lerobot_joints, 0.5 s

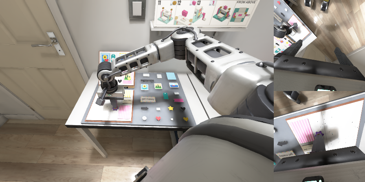R joints 87 35 -107 99 -96 72 -78, 435 -137 846, 0 0 -100, 60 80 0, 0. L joints 144 26 -112 89 -43 97 -124, 388 110 1228, 0 0 -100, 0 100 0, 110. Torso joints 413. Base. Head -35 46. Camera 106 -46 1287, 57 -40 -72, -57 -82 0
{"right_j1.pos": 86.5, "right_j2.pos": 35.1, "right_j3.pos": -106.7, "right_j4.pos": 99.3, "right_j5.pos": -96.1, "right_j6.pos": 72.2, "right_j7.pos": -77.6, "right_grip.pos": 0, "left_j1.pos": 144.3, "left_j2.pos": 26.2, "left_j3.pos": -112.3, "left_j4.pos": 88.6, "left_j5.pos": -43.0, "left_j6.pos": 97.3, "left_j7.pos": -124.3, "left_grip.pos": 100, "t1.pos": 413.1, "forward.pos": 0.0, "left.pos": 0.0, "turn_left.pos": 0.0, "pan.pos": -34.9, "tilt.pos": 46.1}

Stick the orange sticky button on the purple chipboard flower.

{"right_j1.pos": 85.5, "right_j2.pos": 34.9, "right_j3.pos": -107.1, "right_j4.pos": 98.6, "right_j5.pos": -96.9, "right_j6.pos": 71.3, "right_j7.pos": -77.7, "right_grip.pos": 0, "left_j1.pos": 144.2, "left_j2.pos": 26.1, "left_j3.pos": -112.3, "left_j4.pos": 88.4, "left_j5.pos": -43.1, "left_j6.pos": 97.3, "left_j7.pos": -124.4, "left_grip.pos": 100, "t1.pos": 413.0, "forward.pos": -0.1, "left.pos": 0.1, "turn_left.pos": 0.0, "pan.pos": -34.9, "tilt.pos": 46.1}
